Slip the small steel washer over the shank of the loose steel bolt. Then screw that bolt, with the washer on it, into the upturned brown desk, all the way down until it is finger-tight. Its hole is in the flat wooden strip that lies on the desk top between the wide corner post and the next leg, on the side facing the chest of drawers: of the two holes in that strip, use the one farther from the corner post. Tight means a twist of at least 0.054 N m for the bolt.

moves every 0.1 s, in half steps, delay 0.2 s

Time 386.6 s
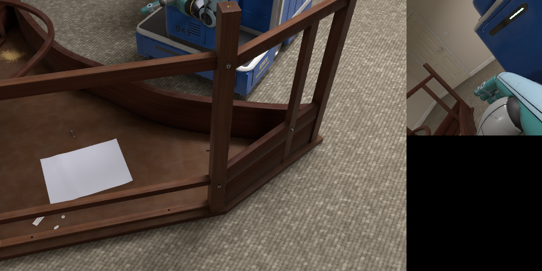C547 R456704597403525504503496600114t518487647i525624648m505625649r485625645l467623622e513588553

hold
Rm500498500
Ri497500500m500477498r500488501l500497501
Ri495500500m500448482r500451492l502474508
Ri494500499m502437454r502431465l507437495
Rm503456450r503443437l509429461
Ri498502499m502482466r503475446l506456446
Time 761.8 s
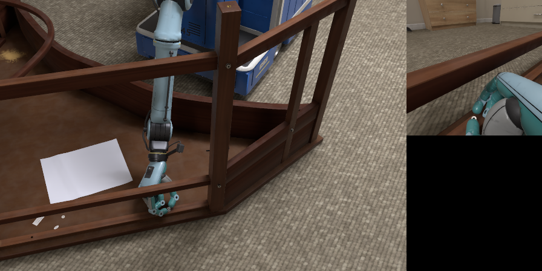C547 R478814459546581464439499420003t521540628i522571630m508552588r488547579l475547571e480677562

hold
R500500500500498500500
R500500500
hold
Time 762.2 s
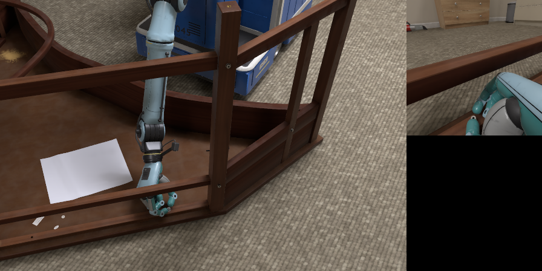C547 R478813460550581469447500415003t521540628i522571630m508552588r488547579l475547571e477677560

hold
Rt499502500i500497500
R500498500500502500500t499504500i500495500
hold
Rt500504500i500495500
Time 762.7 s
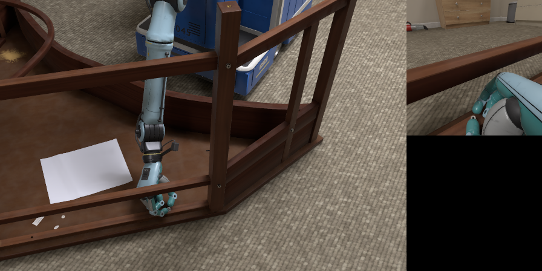C547 R478813460550581470448500415003t521541628i522571630m508552588r488547579l475547571e477677560

Rt500499500i500495500
R499500498500502500500i501495500
Rt501504497i501496497m500500499r500501499l500500499
R501502502500506500500t502510495i502493494m500500496r500500496l500500497
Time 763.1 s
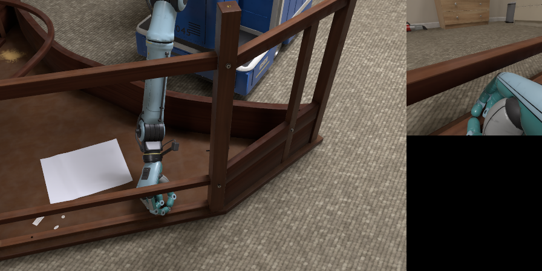C547 R478813460550581469447500415000t520543628i522565631m508552588r488547579l475547571e477677560

R501500502500520500500t502515493i502489492l501500497
R502500503500536500500t502514493m500500496r500500496l501501497
R502500503500548500500m500500496r500500496l501501497
R504500502500554500500m500500496l501501497e557494503
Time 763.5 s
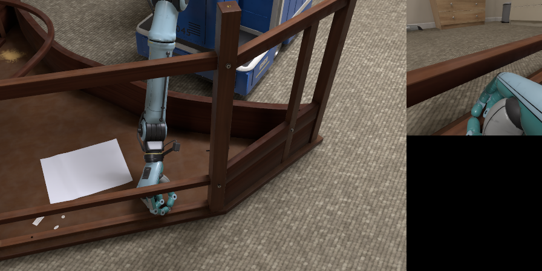C547 R478813460548581466442500419000t521543628i522565630m508552584r489547575l475547568e478677561

R504500502500556500500m500500496r500500497l500501497
R504500502500558500500m500500496r500501497l500500497
R504500502501560502500
R504500502501562502500m500500497r499501497l500501497
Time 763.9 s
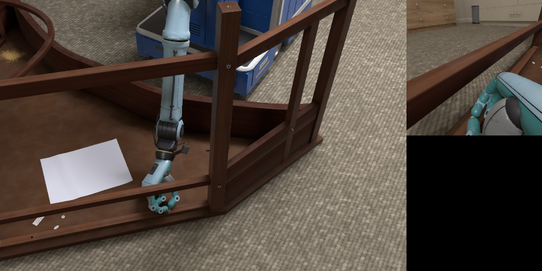C547 R478813460536581453420500440000t521543628i522565630m508552579r489548571l475548564e487676562

R506500501501566502500
R506500501501570502500m500501498r499501498
R506500501501572502500
R504500499501570502500r500502499
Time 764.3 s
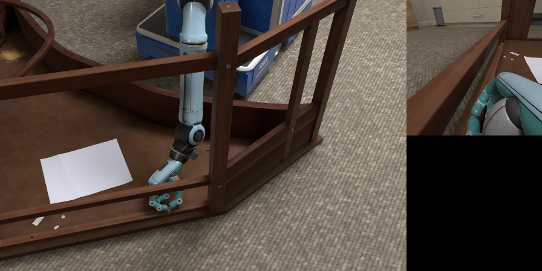C547 R478813460517581443404500472000t521543628i522565630m508552576r488549568l474549561e497674557

R506500501501556502500
R503500500502534499500
hold
hold
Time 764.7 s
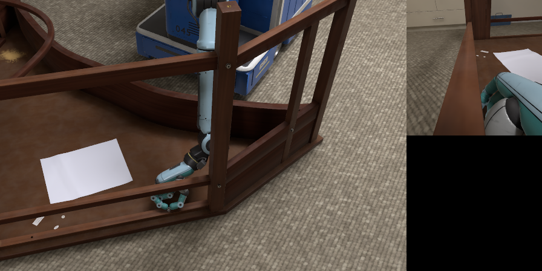C547 R478813460495581441400500509000t521543628i522565630m508553575r488550567l474549561e508678554

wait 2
Rt500507497i501494497
Rt500501500i500499500
Rt500499500i500501500
R499500498501494502500t500499500
R498500497498472501500t500498500i500502500
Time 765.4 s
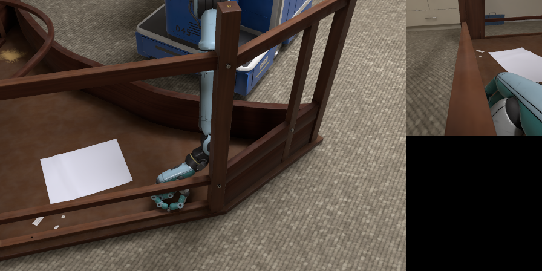C547 R478813460493581442401501513000t521543628i522565630m508553575r488551567l474549561e509679554

R495498497498448501500i500502500e459472507
R494500499500432500500t500497500i499503500e441470519
R496500501502430499500i499504500m500499502r500499502l500499502
R496500501502434499500m500499503
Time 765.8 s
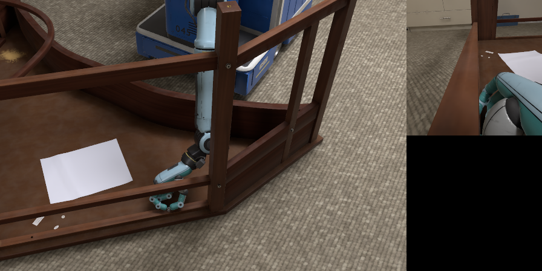C547 R477813460502581441400499495002t521541628i522567630m508553575r488551567l474549561e506677554

R497500500499438498500t500501500m500499507r500500504l500499503
R496500498499440498500m500500507r500499504l500499504
R496500498499440498500m499500507
R494500499500442500500m499500506r500497505e441514529
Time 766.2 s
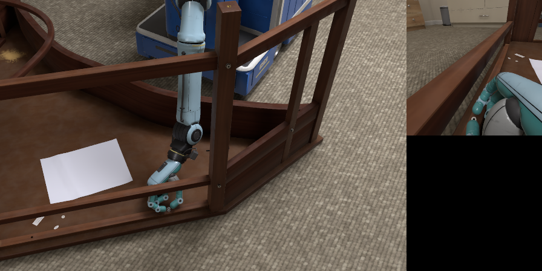C547 R478813460524581447409499458004t521539628i521571630m508552580r488550570l474548564e496675559

R494500499500444500500m500499504l501500502e441506509
R496500498500446497500m500500503r500499503
R497500500500446497500r500500502l500500502
R497500500500452497500r500501502l500500502
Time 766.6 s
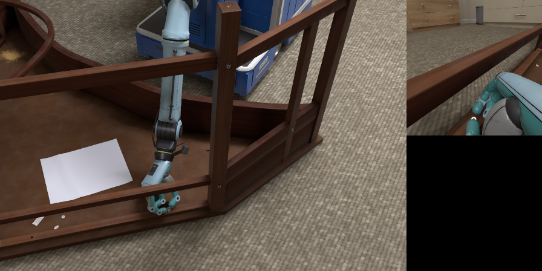C547 R478813459539582458428499431003t521540628i521571630m508551587r488547576l474548567e487677564

R497498500500468500500l500500502
Rr500501501
Rl501499501
R500500500500498497500
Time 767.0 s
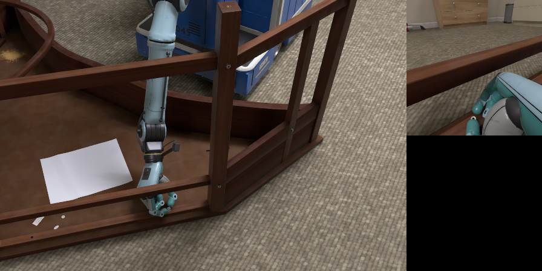C547 R478813460549581469447500415003t521540628i521571630m507552588r488547578l474548569e478678561

Rl501499501
hold
R500500500500500500500
R500498500
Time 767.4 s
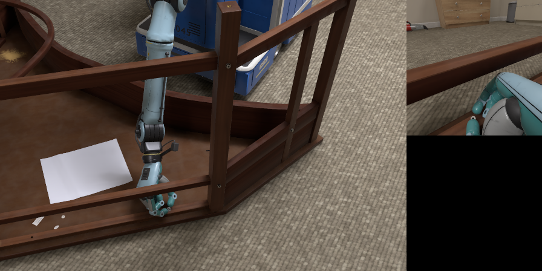C547 R478814460550581470448500415003t521540628i521571630m507552588r488548578l475546570e477678561

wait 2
Rt500501500i500499500
Rt500504500i501495500
R500500500500502500500t500505500i501494500
Rt500505500i501494500
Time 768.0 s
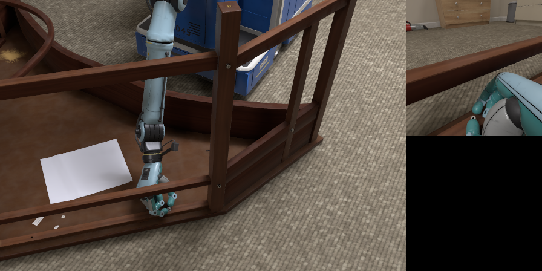C547 R478813460550581470448500415002t521541628i521571630m507552588r488548578l475546571e477677561

Rt500499500i500494500
R500500500500502500500t500502498i500497498
Rt501507495i501493495m500500497r500500497l500501498
R501500502500504500500t502513493i502490492m500500496r500500496l500500497
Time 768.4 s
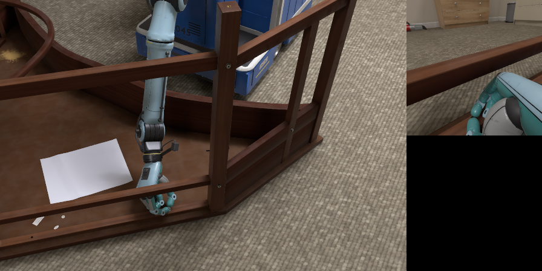C547 R478813460550581469447500415000t520543629i522565631m507552588r488548578l475546571e477677561

R501500502500518500500t502513493i503488492l501500497
R501500502500536500500t502512494i503489493m500500496r500500497l501501497
R504498502500548500500t501509496i501492495m500500496r500500497l501501497
R506498501500552500500t501509496i497490494m500500496r500500497l500500497e557496511
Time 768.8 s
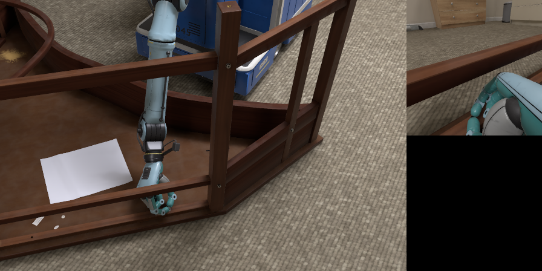C547 R478814460548581466442500418000t521544628i525566631m507552584r488548575l475547567e478677562

R504498502500552500500t502511495m500500496r500501497l500500497
R504500502500554500500t503513494i501488493m500500496r500501497
R504500502501558502500t504514492i503487492m500500497r500501497l500501497
R504500502501562502500t503514492m500501497r499501497
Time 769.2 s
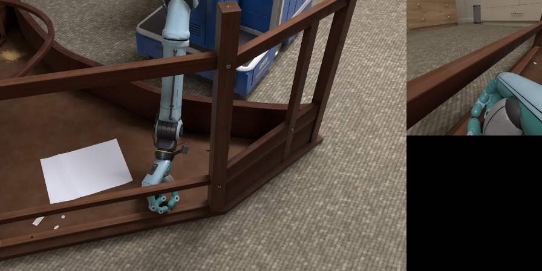C547 R478813460537581454421501439000t520543629i522565630m508552579r489548571l475548564e487677564

R504500502501566502500
R506500501501570502500m500502498r499502499l500501499
R506500501501572502500
R506500501501572502500
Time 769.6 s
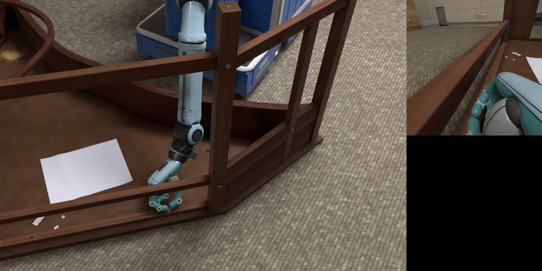C547 R478813460518581444405501470000t520543629i522565630m508553575r488549567l474548561e496675558

R506500501503560500500
R506500501503540500500
hold
hold
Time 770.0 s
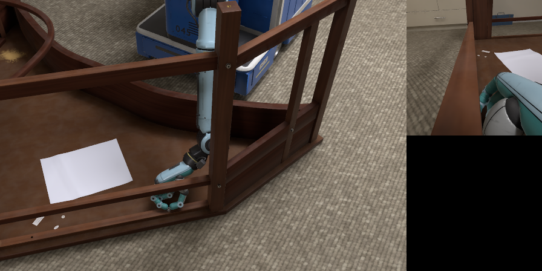C547 R478813460496581441400500508000t520543628i522565630m508554574r488550567l474549561e507678554

R500500500t503514493i502489493r500501499l500501500
Rt502511495i501492495
Rt502507497i501495497
Rt501503499i501498499
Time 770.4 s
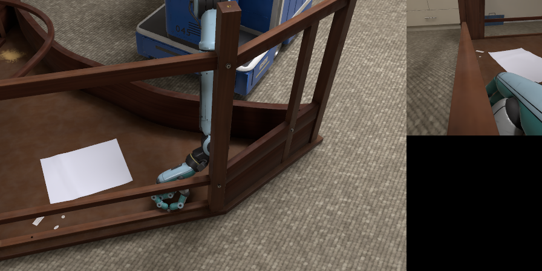C547 R478813460493581442401500513000t520543629i522565630m508554574r488551567l474550561e509680554

Rt500499500i500499500r500499500l500499500
R500500500500498500500i500501500
R499500498500496500500t500498500
R496500498500478500500i500502500
R495498497498454501500t500497500i499504500m500499502r500500502l501500502
R493498498500434500500i499505500m500499506r500499504e444470517
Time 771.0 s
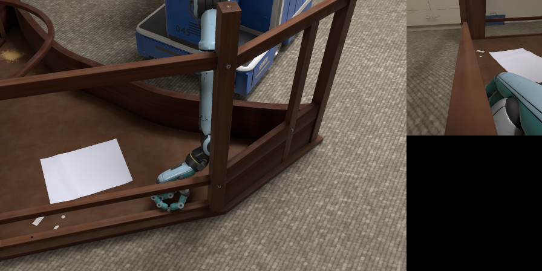C547 R478814460493581442401500512000t520542629i522566630m508554574r488550567l473549561e509679554

R496500501500428500500t500499499m500499507l501498506
R496502501500432497500t500501499m500500507r500498508l500499503
R497500500499438498500m500501505r500499506l501498506
R494500499499442498500t500501500i500500499m500500503r500499505l501499505
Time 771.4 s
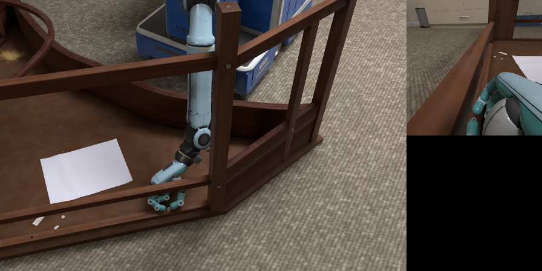C547 R478813460513581443403499476004t520540628i521571630m508553581r488549571l474548565e501675556

R496500498499442498500m500500503r500500503l501498503
R494500499499444498500l500500502e446520541
R494500499500446500500m500500502e445510518
R494500499500450500500m500500502e444498491
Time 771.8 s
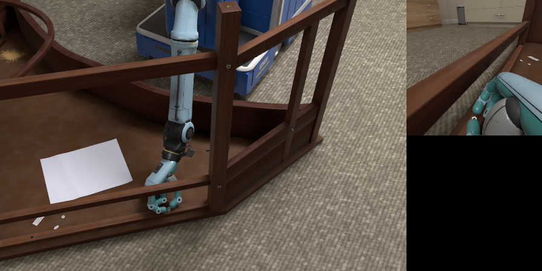C547 R478813459532581451416500445003t520541628i521572630m508553585r488548578l475546570e492677563

R496500498502450499500e443492474
R498500497500450497500m500499502e443494471
R499498498500460497500
hold
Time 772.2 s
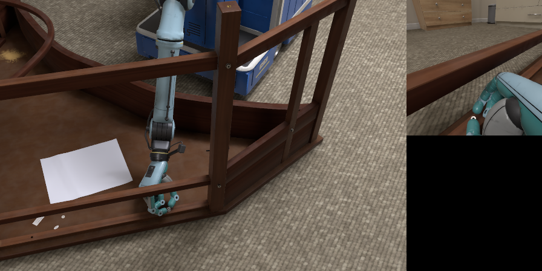C547 R478814460544582463436499423003t520541628i521572630m508553587r488548578l474547571e483678564

hold
hold
R500500500500498500500
R500500500
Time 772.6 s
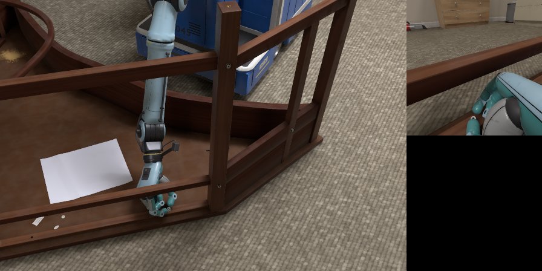C547 R478814460549581469447500415003t520541628i521572630m508552589r488548578l474547571e478677561

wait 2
Rt500502500i500498500
R500498500t500505500i500495500
R500498500500502500500
Rt500504500i501495500
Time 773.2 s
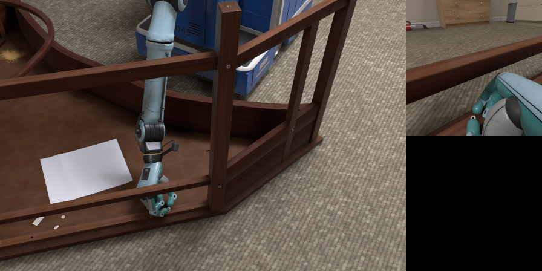C547 R478814460549581470448500415001t520542628i521571630m508552589r488548578l474547571e477677561

Rt500498500i500495500
R500500500500502500500i500495500
Rt501503498i501498498m500500499
R501502502500504500500t501509496i501494495m500500497r500500497l501500497
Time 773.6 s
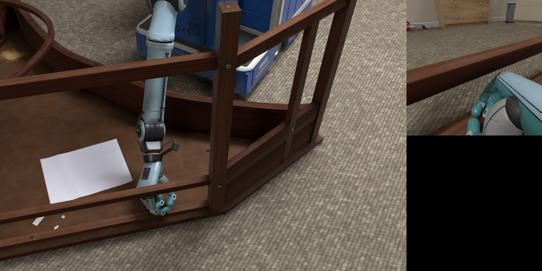C547 R478813460549581469447500415000t520543629i522565631m508552589r488548578l474547571e477677561

R501502502500518500500t502513493i503490492m500500496
R501500502500536500500t502513493i503488492m500500496r500500496l501501497
R504498502500548500500t501514493m500500496r500500497l501501497
R506498501500552500500t501513494m500500496r500500497l501501497e556494506
